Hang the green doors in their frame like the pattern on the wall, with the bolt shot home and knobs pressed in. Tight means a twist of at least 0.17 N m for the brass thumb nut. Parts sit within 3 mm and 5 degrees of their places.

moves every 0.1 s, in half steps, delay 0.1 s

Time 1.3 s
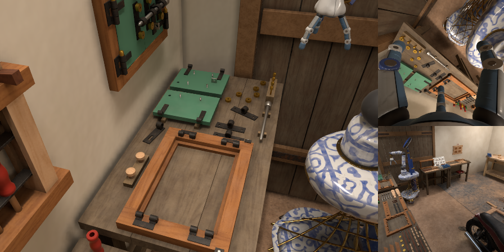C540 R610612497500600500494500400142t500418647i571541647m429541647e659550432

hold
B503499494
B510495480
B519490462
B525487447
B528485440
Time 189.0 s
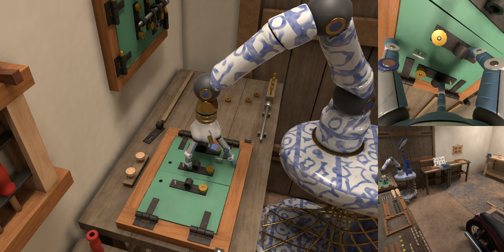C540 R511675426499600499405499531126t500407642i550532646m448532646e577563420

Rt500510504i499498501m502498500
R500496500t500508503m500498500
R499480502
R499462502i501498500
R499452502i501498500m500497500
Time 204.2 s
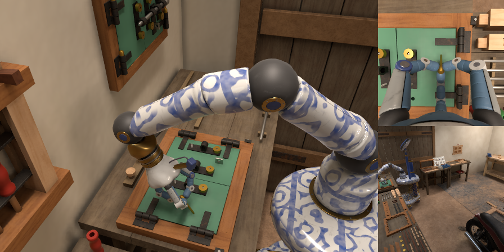C540 R496668378546588486432525431009t500488632i511506632m489506632e539577372

R482516506506500521500
R485516505506500521500i497498499
R488514505506500521500
R492512503506500521500i498498499m505497496
R495512503506500521500
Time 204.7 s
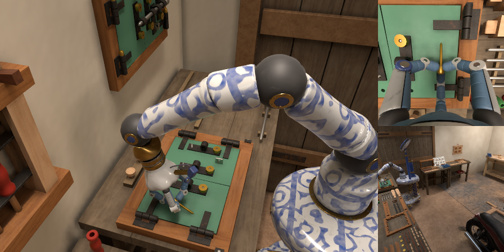C540 R491673379528596491428515432010t500488632i510506632m487507634e542573370

R495512503507500519500
R494510500507500519500
R496510502507500519500
R499512502506500518500e520488486
R497512500504500517500
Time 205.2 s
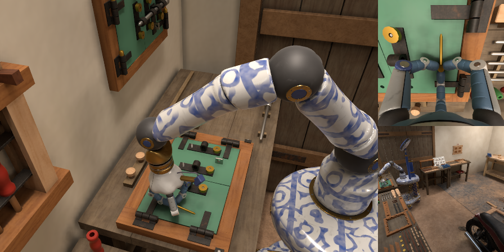C540 R489676380513599496427507432011t500487633i512506633m489506632e547570369

R497512500505500515500
R499510502505500515500
R499510502505500512500
Ri495498497
hold
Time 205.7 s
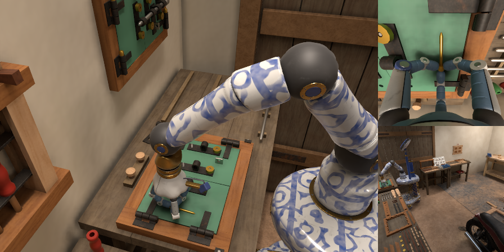C540 R488679380500600500426500432011t500487632i512507632m489506632e551567366

hold
R500504500t500502500i498498499m502499499
Rt500500501i500499500m501500500
Rt500499500i501500500m499500500
Rt500498500i502501500m498501500
Rt500497500i502501500m497501500
Rt500497500i503502500m497502500
Rt500496500i504502500m497502500
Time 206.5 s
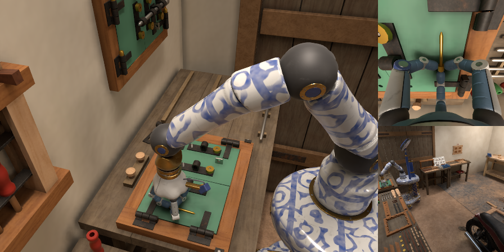C540 R488679380500600501426501433015t500484633i514508632m487507632e551567366

Ri502501500
hold
Rm499501500
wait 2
R500486500500492500500
R503472500500484500500
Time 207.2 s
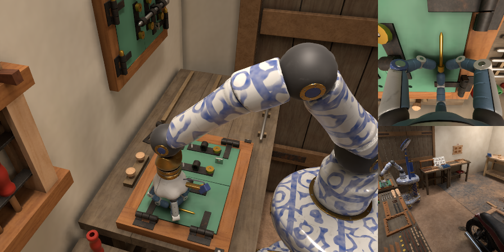C540 R488680380500600501426501432022t500480633i517509632m484509632e551567366

R507476498499468502500
R507492498500454500500
R507498498500454500500
R507498498498462499500
R506498500498472499500
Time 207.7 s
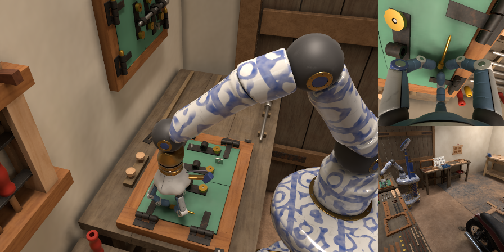C540 R490676380500600500453500412022t500480633i517509632m483509632e554564370

R503500500500482500500
R501500498500492500500
hold
hold
hold
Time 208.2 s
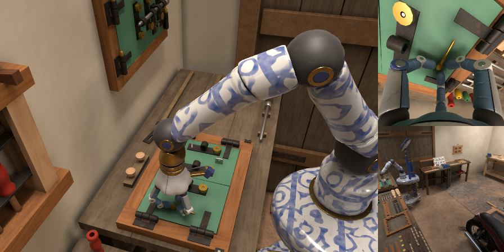C540 R490675379500600500463500407022t500480633i517509632m483509632e554564371

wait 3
R503506497500492500500
R505514494500486500500
R505518497500490500500
R503518500
R500512500
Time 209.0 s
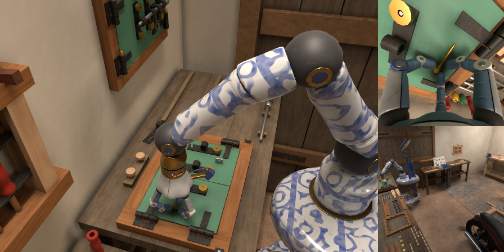C540 R491678379500600500469500405022t500480633i517509632m484509632e553564371

hold
hold
hold
Rt500505500i496498500m504498500
hold
Rt500505500i496498500
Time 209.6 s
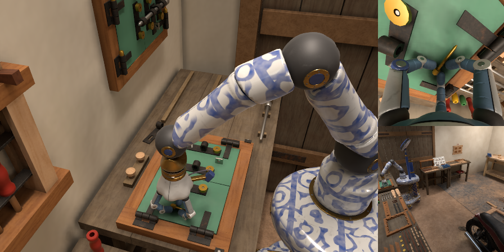C540 R491679379500600500469500405019t500483633i515509632m485509632e553565371

Rt500499500i496498500m499500500
Ri496498500m499500500
Ri496497500
Ri496497500
Ri496497500
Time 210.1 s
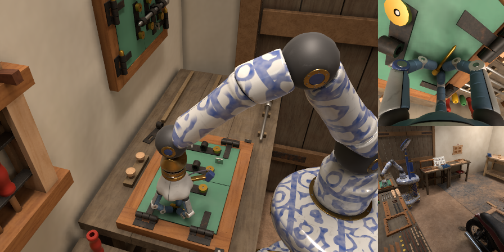C540 R491679379500600500469500405014t500483633i509506633m486508633e553565371

Ri496498500
Rt500501500
Rt500503499i498499498m503498498
Rt500505498i497498497m505497497
Ri497498497m505497497
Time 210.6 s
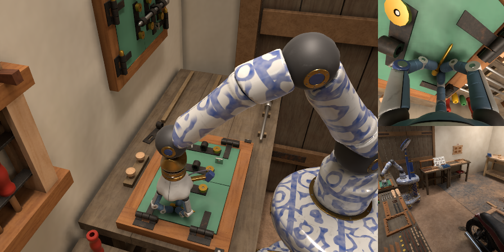C540 R491679379500600500469500405009t500484632i505503632m487508632e553565371

hold
Ri498498498m503498499
Rt500503498
hold
R500488500
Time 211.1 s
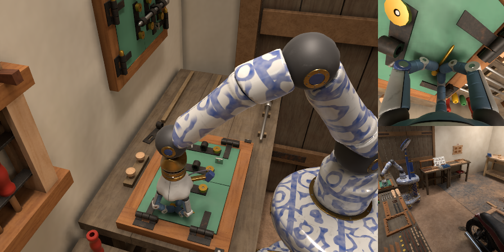C540 R491679379500600500469500405005t500486632i504503631m490507631e553565371

R500464500
R495454485
R483464459498498496500e504502480
R478484443498500493500e487514473
R478498446498500493500
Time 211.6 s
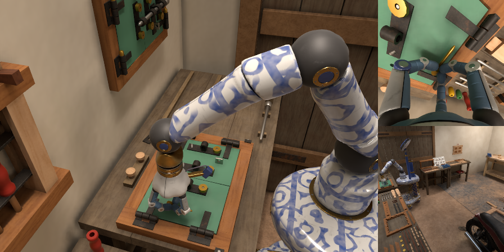C540 R488672371503600499470500405005t500486632i504503631m490506631e554564368

R486510461
R493524481
R498530493
R500526500500500500500
R502518501
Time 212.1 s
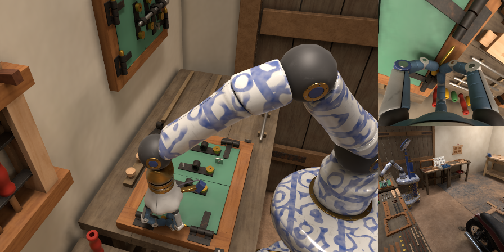C540 R486676366504600499470500405005t500486632i504503631m490506631e551567366

hold
hold
hold
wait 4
R501500498498496499500
R505500497498492499500
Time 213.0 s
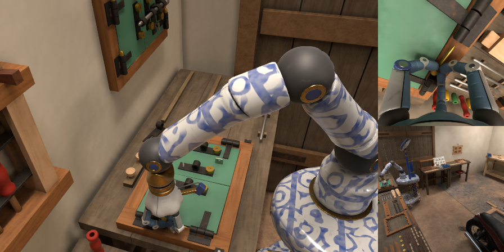C540 R486678366505600499470500405005t500486632i504503631m490506631e550568365

R505500497500492500500
R507500495500492500500
R508500497
R511498496
R515498495
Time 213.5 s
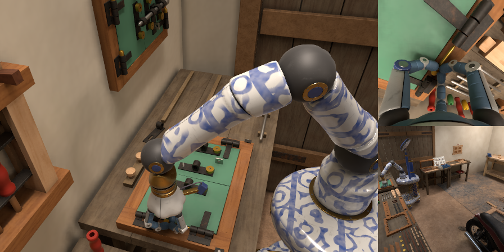C540 R488678365505600499476500403005t500486632i504503631m490506631e550568366

R518500494
R521500494
R521500494
R521500494
R518498494
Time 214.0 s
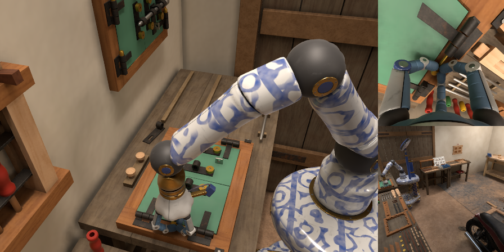C540 R493678364505600499476500403005t500486632i504503631m490506631e553565366

R511498496
hold
hold
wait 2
Rt500502499i499498499m501499499
Rt500499500i504501500m498500500
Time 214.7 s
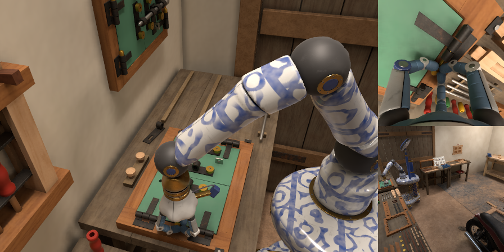C540 R495678363505600499476500403005t500486632i504503631m490506631e555564366

Rt500496501i511505502m494502502
Rt500495501i512506502m493503502
Ri510505502
hold
Ri502501500
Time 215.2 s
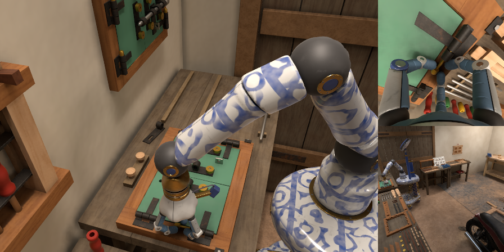C540 R495678363505600499476500403022t500481633i516509633m484509633e555564366

hold
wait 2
R490486502502502501500
R480474504502504501500
R469478505502506504500
R462492507502508507500
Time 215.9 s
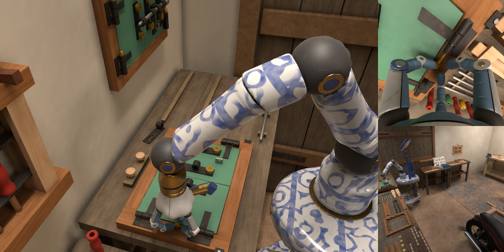C540 R491675364504600499473500404023t500481633i517509633m483510633e555564366

R468500507500508506500
R478502504
R490500502500502503500
R497500500
hold
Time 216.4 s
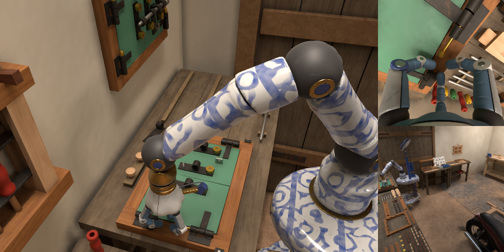C540 R486675365501600500469500405023t500481633i517509633m483510633e553566366

hold
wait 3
R503516500t500505500i495497500m504498500e496506489
R508530499
R518524494t500505500m505498500
R526506491t500504500i496498500m505497500
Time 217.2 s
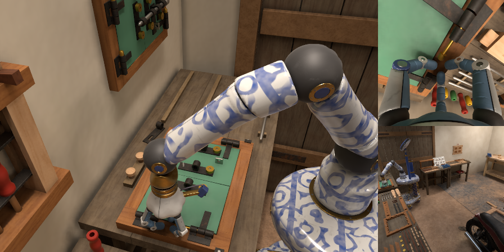C540 R487678364501600500470500405016t500484633i514508633m485508633e552567364

R532498491t500501499i496498498m503498498
R529498491t500508494i487493491m512493491
R524498494t500514489i481489482m519489483
R518498494t500514491i483490485
R511500496t500498504i504503504m497503504
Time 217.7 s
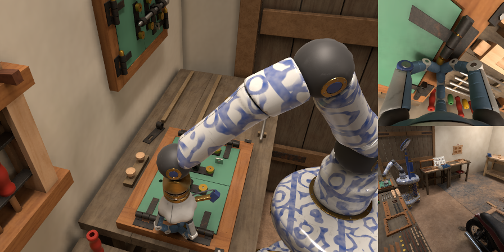C540 R494679362500600500469500405000t500492629i506502629m494503629e557564364

Rt500497504
Ri505503503m496502503
R503500500t500497502
R503498500i501501501m499500501
R502486501
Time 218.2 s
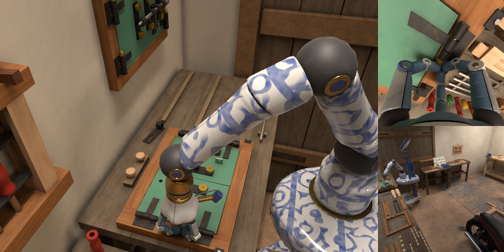C540 R495679362500600500470500405005t500490632i510505632m490505632e557563364

R499474502
R496474502
R493482502
R493492502t500501500
hold
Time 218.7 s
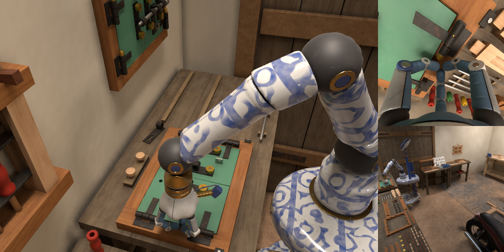C540 R494674362500600500470500405007t500488633i510506633m490505633e559562365

hold
hold
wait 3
R502470504t500494500i504502500m496503500
R505440510500502500500t500491500i507504500m493505500
R520432535500506500500i507504500
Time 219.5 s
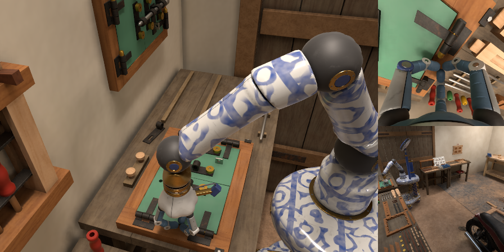C540 R494672362500600500469500405008t500488633i510506633m490506633e560561365

R534442564500512500500
R547464586500516500500m498501500
R553486594501518498500
R554500600501518498500
R554502600501518498500
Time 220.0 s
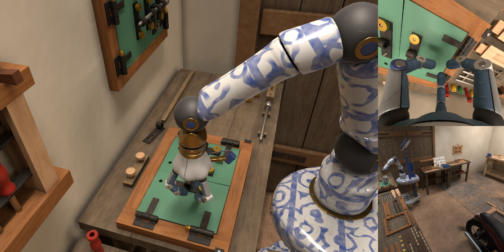C540 R503659380500600500459500409024t500480633i517510633m483510633e572553375

R554500600501518498500
R554500600501518498500
R554500600501518498500
R554500600501520498500
R554500600501520498500
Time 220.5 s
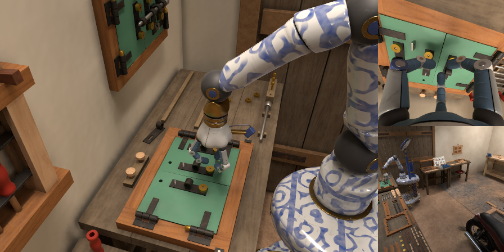C540 R519660409500600499443500418024t500480633i517510633m483510633e582549386

R554498600501518498500e509498514
R554500600501518498500
R552500598503518500500
R554500600503518500500
R554500600501518498500
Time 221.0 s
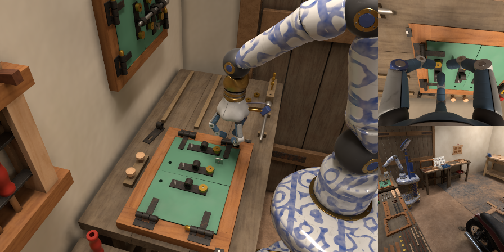C540 R533660433500600499431499428024t500480633i517510633m483510633e583549389

R552500598501518498500
R551500600501518498500
R553500601503518500500
R554500600503518500500e460520540
R554500600500518500500
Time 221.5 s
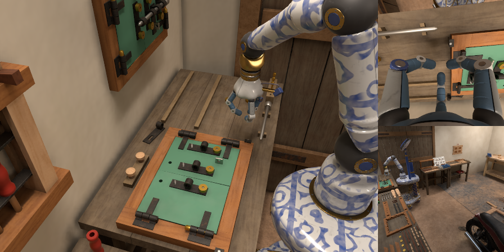C540 R547660459500600500420500440024t500480633i517510633m483510633e575552398

R554500600500520500500
R554500600503520500500
R554500600503518500500
R554500600503518500500
R554500600503518500500e485542575
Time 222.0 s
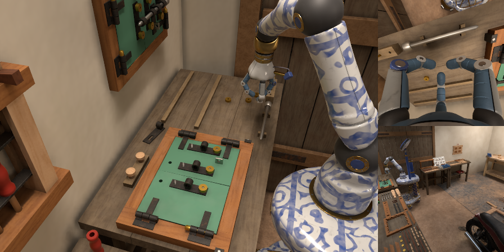C540 R562660486500600499411500455024t500480633i517510633m483510633e567560414

R552500598503518500500e491548577
R552500598500518500500e501552581
R554500600500518500500
R552502596503518500500
R542518576503516500500
